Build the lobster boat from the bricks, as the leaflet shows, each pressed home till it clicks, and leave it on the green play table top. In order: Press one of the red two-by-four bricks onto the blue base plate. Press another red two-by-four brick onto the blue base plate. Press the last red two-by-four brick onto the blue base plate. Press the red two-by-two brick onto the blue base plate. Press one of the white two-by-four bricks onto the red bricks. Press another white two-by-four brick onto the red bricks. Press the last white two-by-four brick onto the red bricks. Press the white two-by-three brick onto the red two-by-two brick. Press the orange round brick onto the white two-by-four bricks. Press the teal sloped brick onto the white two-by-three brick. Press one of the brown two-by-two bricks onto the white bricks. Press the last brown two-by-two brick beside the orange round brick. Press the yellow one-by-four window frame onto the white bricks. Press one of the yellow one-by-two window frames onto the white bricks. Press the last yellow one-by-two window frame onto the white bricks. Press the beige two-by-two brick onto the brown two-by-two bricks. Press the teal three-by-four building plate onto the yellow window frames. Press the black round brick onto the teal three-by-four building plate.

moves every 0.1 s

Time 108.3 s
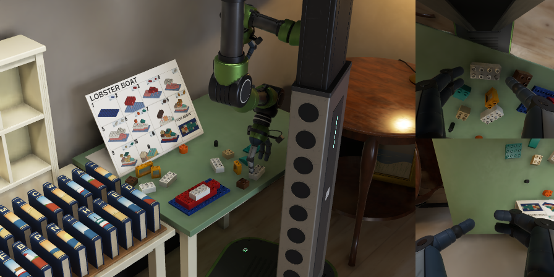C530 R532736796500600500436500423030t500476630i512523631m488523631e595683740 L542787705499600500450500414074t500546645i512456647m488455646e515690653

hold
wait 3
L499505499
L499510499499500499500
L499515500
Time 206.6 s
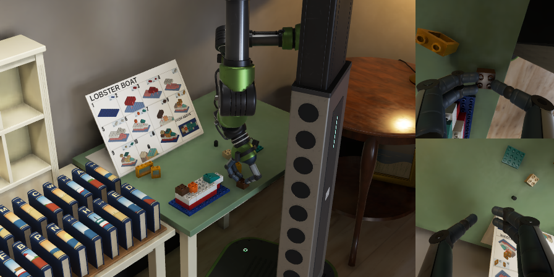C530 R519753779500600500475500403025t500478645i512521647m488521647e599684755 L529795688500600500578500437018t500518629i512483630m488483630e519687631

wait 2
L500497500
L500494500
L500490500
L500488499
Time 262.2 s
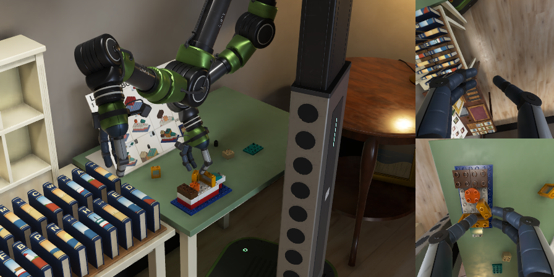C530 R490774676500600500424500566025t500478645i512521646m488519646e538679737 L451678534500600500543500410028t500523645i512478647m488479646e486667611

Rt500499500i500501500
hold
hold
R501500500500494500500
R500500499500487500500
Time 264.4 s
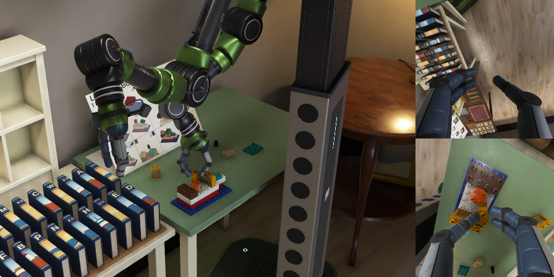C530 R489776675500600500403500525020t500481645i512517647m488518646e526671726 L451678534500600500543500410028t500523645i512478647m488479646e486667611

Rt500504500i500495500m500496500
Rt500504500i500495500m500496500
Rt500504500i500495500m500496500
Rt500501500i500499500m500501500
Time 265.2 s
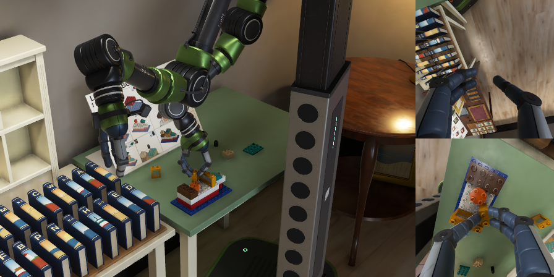C530 R489776675500600500403500525012t500485645i512513646m488515646e526671726 L451678534500600500543500410028t500523645i512478647m488479646e486667611

hold
hold
R502498501
R502496501500501500500
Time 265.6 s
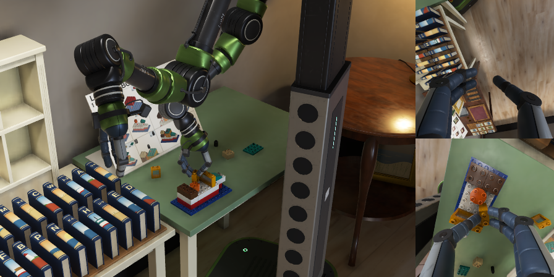C530 R489776675500600500403500525011t500485645i512513646m488514646e526672726 L451678534500600500543500410028t500523645i512478647m488479646e486667611

R502496501500507500500
R502497502501515501500
R503499502501521502500
R503499502501523503500
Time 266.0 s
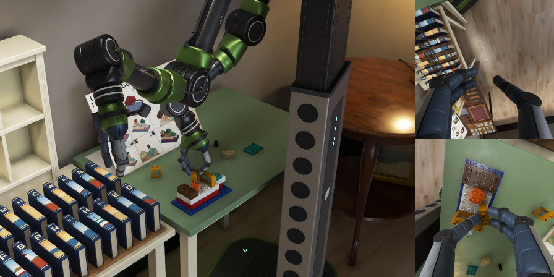C530 R489776675499600501408499539011t500485645i512513646m488514646e529674729 L451678534500600500543500410028t500523645i512478647m488479646e486667611

R503500502501524503500
R503499502501524503500
R503499502502525503500
R503499502502524503500
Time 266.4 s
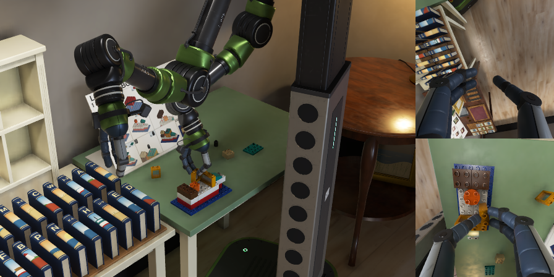C530 R490775676497600504421495561011t500485645i512513646m488514646e535678734 L451678534500600500543500410028t500523645i512478647m488479646e486667611

R502499502501517502500
R502500501500510502500
hold
hold
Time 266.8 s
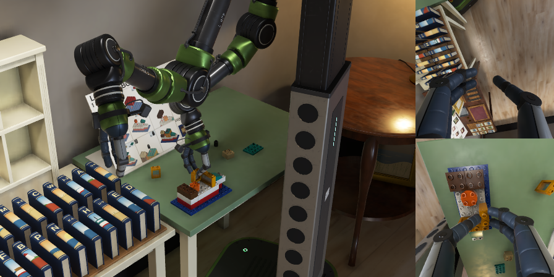C530 R490776676495600505429493570011t500485645i512513646m488514646e538679736 L451678534500600500543500410028t500523645i512478647m488479646e486667611

hold
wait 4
R501500500502502500500t500514494i500488495m500488495
R502501499504504500500t500523488i500480491m500480491
R502501498504504501500t500527485i500477489m500477489
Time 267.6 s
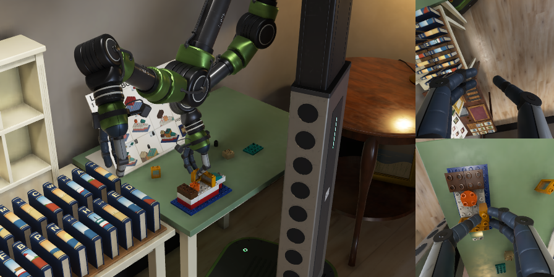C530 R490776676495600506430492571010t500486644i512513646m488514646e538679736 L451678534500600500543500410028t500523645i512478647m488479646e486667611

R502501499i500477489m500477489
R502501500502501500500
hold
hold
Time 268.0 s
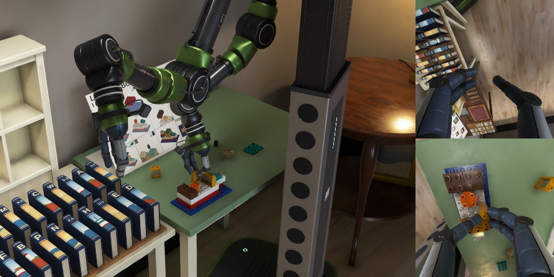C530 R490776676495599509432490572009t500487644i512513646m488513646e538679735 L451678534500600500543500410028t500523645i512478647m488479646e486667611

hold
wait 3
R501500500499499501500
hold
R501502500499498501500
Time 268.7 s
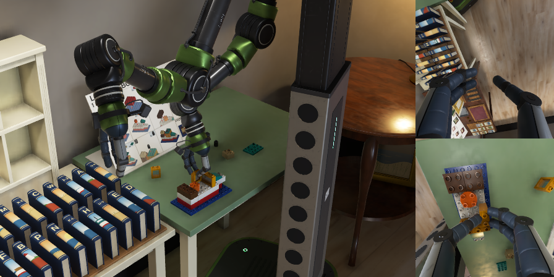C530 R490777675495599509431490572009t500487644i512513646m488513646e538679735 L451678534500600500543500410028t500523645i512478647m488479646e486667611

R502503501
R502505501
R503507502
R504510502
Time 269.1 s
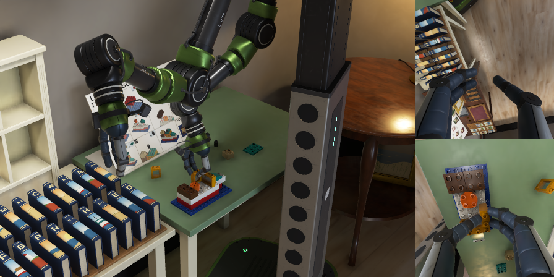C530 R490777675494599508430490571009t500487643i512513646m488514646e538679734 L451678534500600500543500410028t500523645i512478647m488479646e486667611

R504513503t500525487i500476488m500477488
R505514504
Rt500526486i500476489m500478490
R503507503
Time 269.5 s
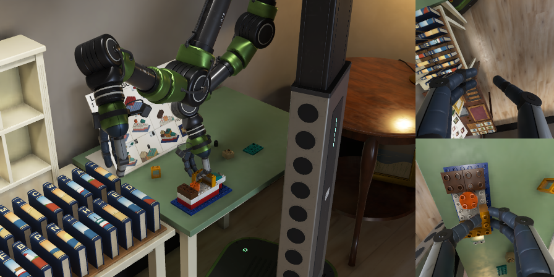C530 R491779676494599508430490571009t500488643i512513646m488514645e537678734 L451678534500600500543500410028t500523645i512478647m488479646e486667611

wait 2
R501503502
R500499501t500520490i500482492m500483493
R500498501t500507497i500493498m500494498
Rt500499500i500501500m500501500
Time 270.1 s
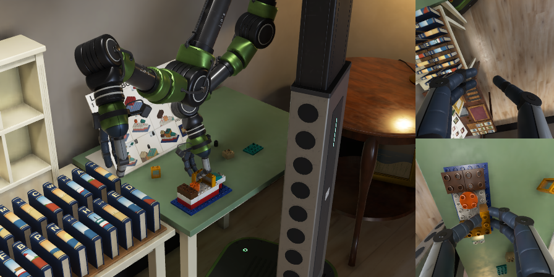C530 R491779676494599508430490571010t500487643i512514646m488514646e537678734 L451678534500600500543500410028t500523645i512478647m488479646e486667611

Rt500498500i500502500m500502500
Rt500498500i500503500m500503500
Rt500497500i500504500m500504500
Rt500497500
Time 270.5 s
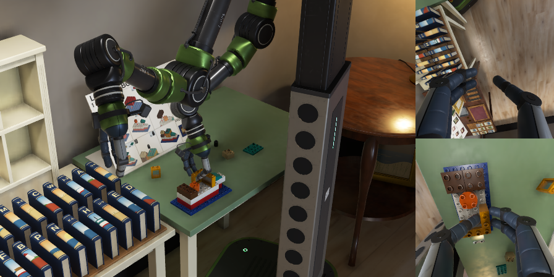C530 R490779676494599508430490571016t500484643i512517646m488517646e537678734 L451678534500600500543500410028t500523645i512478647m488479646e486667611

hold
Rt500498501i500503500m500502500
Rt500497501i500503500
Rt500497501m500502500
Rt500497501
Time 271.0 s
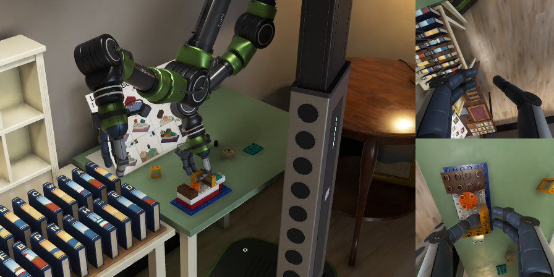C530 R490779676494599508430490571025t500479644i512521647m488521646e537678734 L451678534500600500543500410028t500523645i512478647m488479646e486667611

hold
Rt500498501
R501500500
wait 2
R500488501499497500500
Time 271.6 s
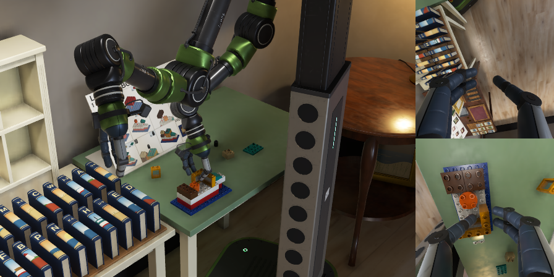C530 R490779676494599508430490571027t500477645i512521647m488522646e537678734 L451678534500600500543500410028t500523645i512478647m488479646e486667611

R497477503499493499500
R493472507499484498500t500504499i500497499m500498500
R488474511499475497500t500501500i500499500m500501500
R485481514498468496500t500504499i500497500m500498500
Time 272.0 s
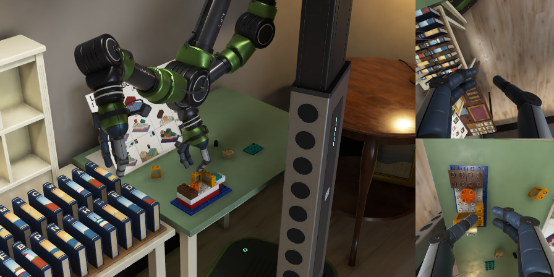C530 R488771677495600506419492558025t500479645i512520646m488521646e537679735 L451678534500600500543500410028t500523645i512478647m488479646e486667611

R483487515498464496500t500499500i500501500m500500501
R483491515498463496500i500501500
R483491515499462498500t500498501
R484491514499462498500
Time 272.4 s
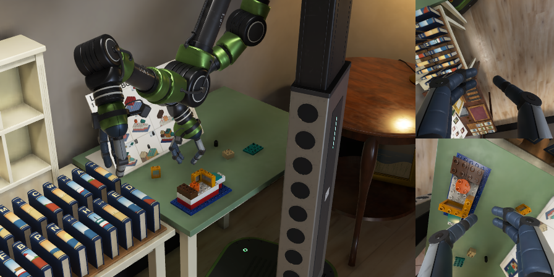C530 R482768682497600502403496522026t500478645i512521646m488521647e530675732 L451678534500600500543500410028t500523645i512478647m488479646e486667611

R486490514499462499500
R486490514499462499500
R486490514500461500500
R485491514500461500500
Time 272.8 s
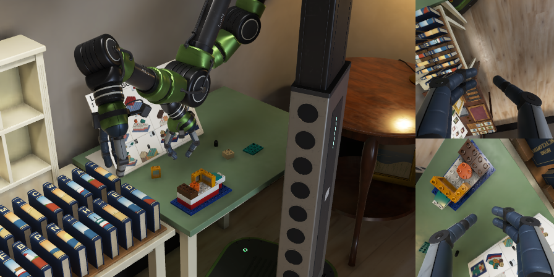C530 R477765686497600499402497481026t500478646i512521646m488521647e525672730 L451678534500600500543500410028t500523645i512478647m488479646e486667611

R484492514501461500500
R484493514501462500500
R484493514501462500500
R484493514501462500500
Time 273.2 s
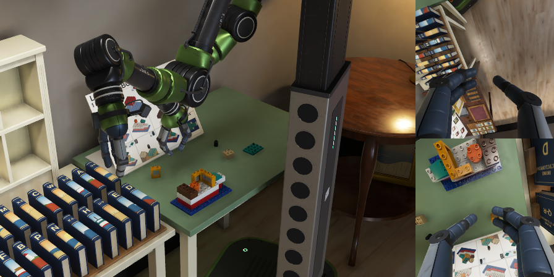C530 R472764690497600498417497444026t500478646i512521646m488521647e522670727 L451678534500600500543500410028t500523645i512478647m488479646e486667611

R484493513501461500500
R484492513501461500500
R484492513501461500500
R483492513501462500500
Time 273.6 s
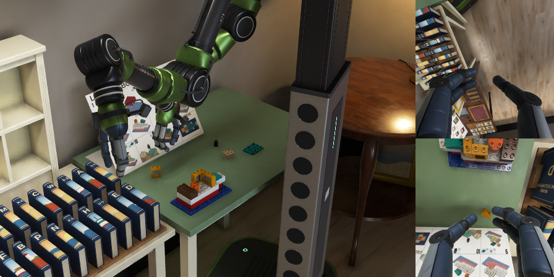C530 R466761694498600498447497415026t500478646i512521646m488521647e521669727 L451678534500600500543500410028t500523645i512478647m488479646e486667611

R483493513501462500500
R482493513502462500500
R482493512502462500500
R483493512502463500500
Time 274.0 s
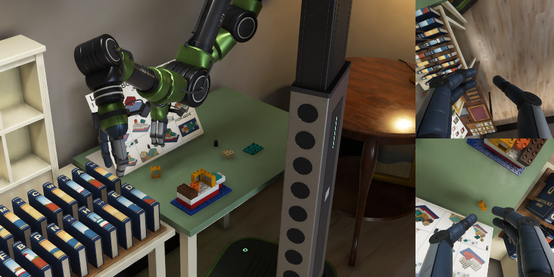C530 R460759697500600499485499401026t500478646i512521646m488521647e522670728 L451678534500600500543500410028t500523645i512478647m488479646e486667611

R485493511502465500500
R488494510501470500500
R490495508501476500500
R495497505501485500500
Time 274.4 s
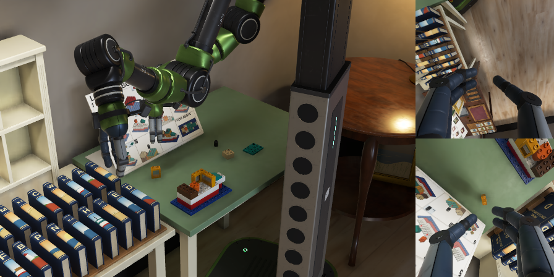C530 R456758700501600500516500401026t500478646i512521646m488521647e525672730 L451678534500600500543500410028t500523645i512478647m488479646e486667611

R498498503
hold
hold
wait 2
R501503501e499503499 L502503501e499503499
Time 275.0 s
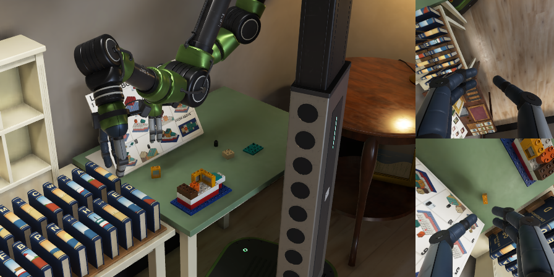C530 R455758701501600501521500402026t500478646i512521646m488521647e525673731 L451678534500600500543500410028t500523645i512478647m488479646e486667611

R501510501e499511499 L502511501e499510499
R501520501e499519499 L502520501e500519499
R501529500e497524498 L501529501e500526500
R501535500e496526497 L501534500e501530501
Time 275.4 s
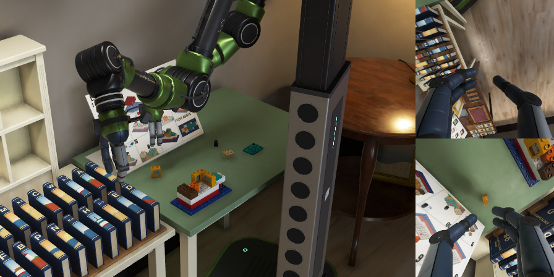C530 R455763701500600500521500402026t500478646i512521646m488521647e525677730 L451683534500600500543500410028t500523645i512478647m488479646e486671611

R501534500e497528498 L501533500e500530500
R501532500e499529499 L502532501e500530500
R502530501e499530499 L502530501e500530499
R502530501e500530499 L502529501e500530499
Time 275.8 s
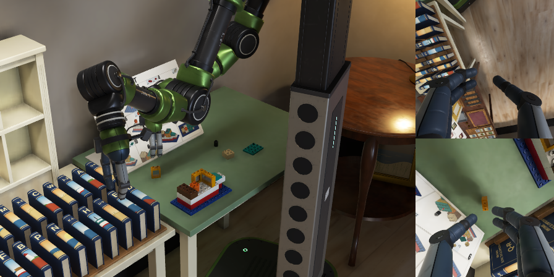C530 R455773700500600500521500402026t500478646i512521646m488521647e525686730 L451694534500600500543500410028t500523645i512478647m488479646e486681612

R502529501e500530499 L502529501e499529499
R501525500e501531500 L502525501e498528497
R501517500e502526501 L501518500e498522497
R501509500 L501509500
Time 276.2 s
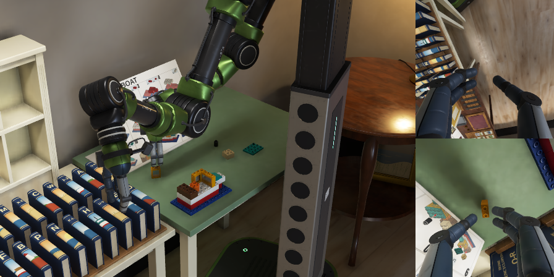C530 R455782701500600500521500402026t500478646i512521646m488521647e525696730 L451702534500600500543500410028t500523645i512478647m488479646e486690611

hold
L502500501
hold
hold
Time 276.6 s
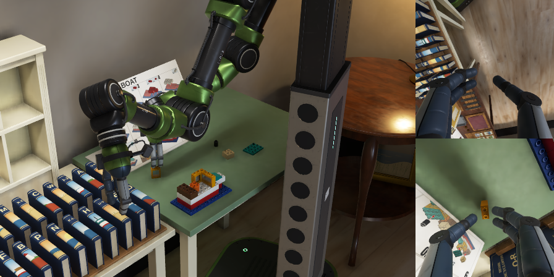C530 R455783701500600500521500402026t500478646i512521646m488521647e525698731 L451703534500600500543500410028t500523645i512478647m488479646e486692611

hold
R500504500499499501500
R500509499499498501500
R500514499
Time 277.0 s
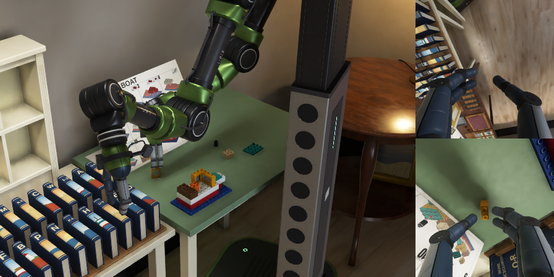C530 R455784700500600500522500402026t500478646i512521646m488521647e525698730 L451703534500600500543500410028t500523645i512478647m488479646e486692611

R501516500
R501514500
R502510501
R501505500
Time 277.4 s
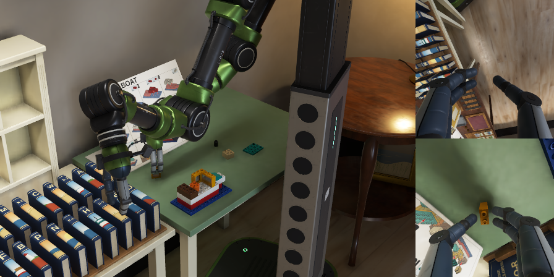C530 R455788700500600500522500403026t500478646i512521646m488521647e523696729 L451703534500600500543500410028t500523645i512478647m488479646e486692611

hold
hold
Rt500505500i500497501m500495500
Rt500506500i500496501m500494500
Rt500506500i500495500m500494500
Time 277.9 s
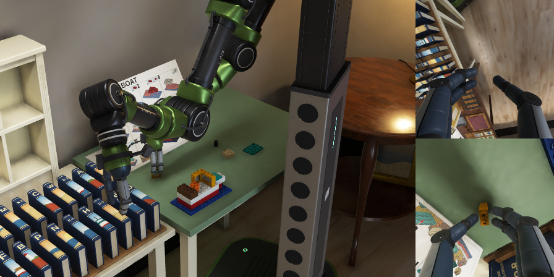C530 R455789700500600500522500403020t500481646i512519647m488518647e523696729 L451703534500600500543500410028t500523645i512478647m488479646e486692611

Rt500506500i500494500m500494500
Rt500506500i500494500m500494500
Rt500501500i500497500m500496500
Rt500504498i500497498m500496498
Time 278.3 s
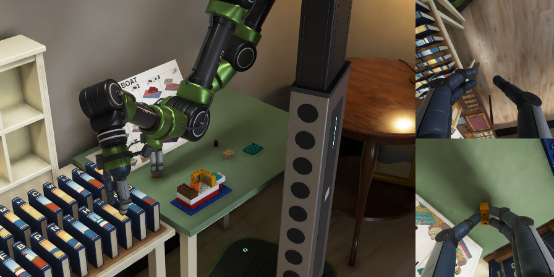C530 R455789700500600500522500403013t500485647i512515648m488514648e523696729 L451703534500600500543500410028t500523645i512478647m488479646e486692611

Rt500508496i500495497m500494497
Rt500511495i500494497m500493496
Rt500509496m500493497
Ri500493498
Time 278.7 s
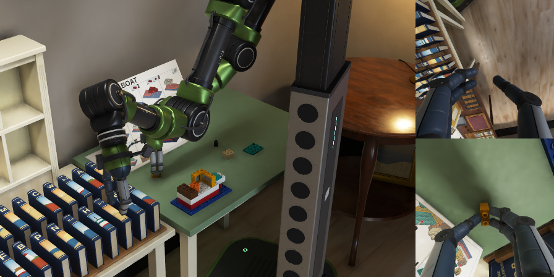C530 R455789700500600500522500403011t500486645i512515647m488514647e523696729 L451703534500600500543500410028t500523645i512478647m488479646e486692611

Rm500492497
hold
hold
R509492495500497500500
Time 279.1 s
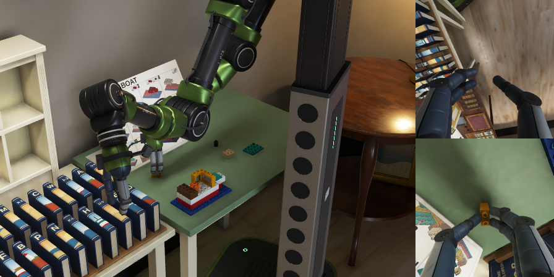C530 R455789700500600500522500403011t500486645i512515647m488514647e523696729 L451703534500600500543500410028t500523645i512478647m488479646e486692611

R517484488501493500500
R528473478501488499500
R537465471501484499500
R543458467500482499500
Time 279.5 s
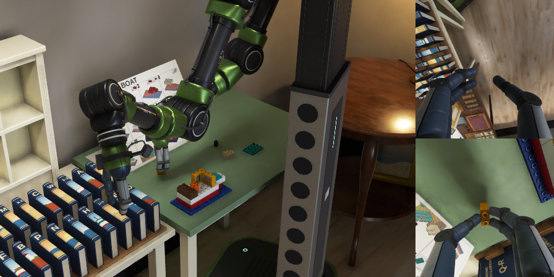C530 R461782695500600501532500405011t500486645i512515647m488514647e530700730 L451703534500600500543500410028t500523645i512478647m488479646e486692611

R546455466500481500500
R548454466500481500500
R549455465500480499500
R552461463499480498500
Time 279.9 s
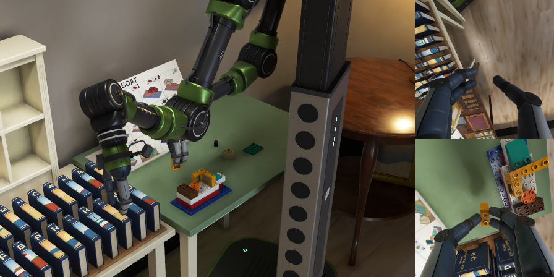C530 R475769684500600501550501414011t500486645i512515647m488514647e542704733 L451703534500600500543500410028t500523645i512478647m488479646e486692611

R554469462498480498500
R554482463496482497500
R550493466495485497500
R539506474496489497500
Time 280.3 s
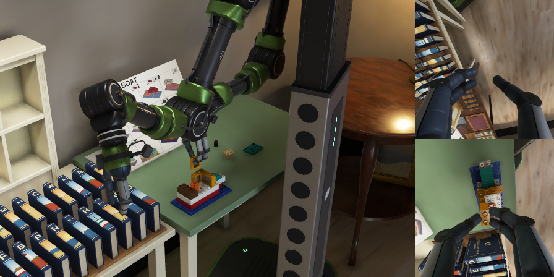C530 R491761673502600498566497425011t500486645i512515647m488514647e548706734 L451703534500600500543500410028t500523645i512478647m488479646e486692611

R527513482497492497500
R515513490
R507509495
hold
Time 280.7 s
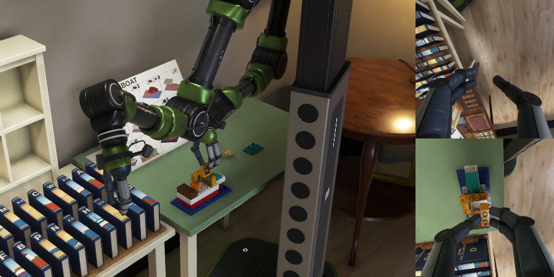C530 R498765668505600496571494430011t500486645i512515647m488514647e550706733 L451703534500600500543500410028t500523645i512478647m488479646e486692611

hold
hold
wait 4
R501502500498497500500t500515494i500487495m500486495
R501504499497495499500t500524487i500479490m500479490
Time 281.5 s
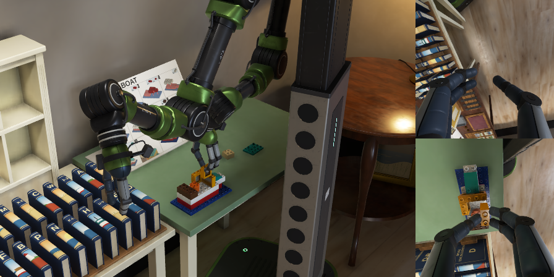C530 R498766668505600496572493431011t500486645i512515647m488514647e550706734 L451703534500600500543500410028t500523645i512478647m488479646e486692611

R501505499t500528484i500476488m500475488
R501506500
R501508501i500476488
R501511501m500475487
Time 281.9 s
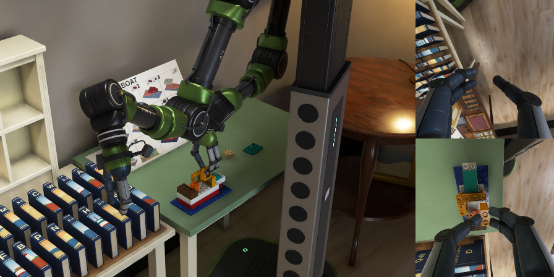C530 R498768667506600494574491434009t500488644i512514646m488513647e550706734 L451703534500600500543500410028t500523645i512478647m488479646e486692611

R501514501
R501518502
R502519502
R502519502
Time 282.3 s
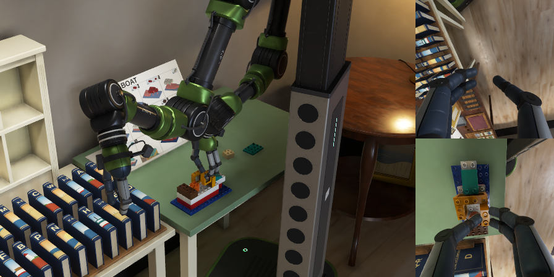C530 R498773668507600494574491434009t500487644i512514646m488513647e550706734 L451703534500600500543500410028t500523645i512478647m488479646e486692611

R502514502
R502509501
hold
hold
